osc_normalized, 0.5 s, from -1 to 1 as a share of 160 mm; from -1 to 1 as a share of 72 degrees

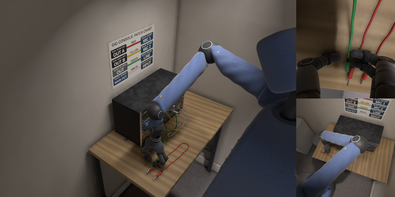R 591 35 765, -1 5 -100, -92 -39 -1, 25, tips 0 -24 159, 15 23 160, -15 24 160. Base. Camera -123 598 1861, 66 -48 -58, -59 -81 1

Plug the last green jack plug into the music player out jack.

[0.141, 0.132, 0.000, 0.032, 0.016, 0.061, 0.69, 0.000, 0.000, 0.000, 0.000, 0.000, 0.000, 0.000, -0.008, 0.001, 0.000, 0.000, 0.000]
